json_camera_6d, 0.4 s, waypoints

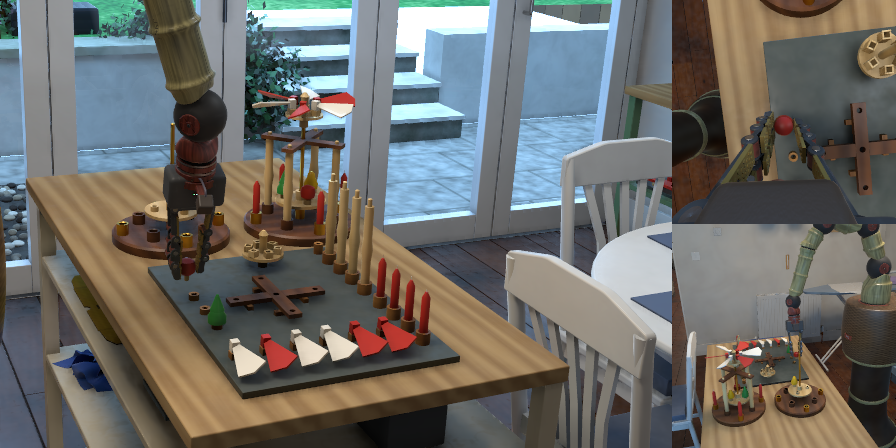R -248 63 1818, -14 83 54, 93 -7 36, 29. Base. Camera 1561, 5 -94 -33
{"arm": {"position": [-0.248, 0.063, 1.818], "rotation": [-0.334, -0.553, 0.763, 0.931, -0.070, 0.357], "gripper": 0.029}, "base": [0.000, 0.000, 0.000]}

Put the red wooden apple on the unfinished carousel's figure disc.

{"arm": {"position": [-0.304, -0.006, 1.874], "rotation": [0.140, -0.486, 0.863, 0.989, 0.108, -0.100], "gripper": 0.026}, "base": [0.001, 0.000, 0.000]}
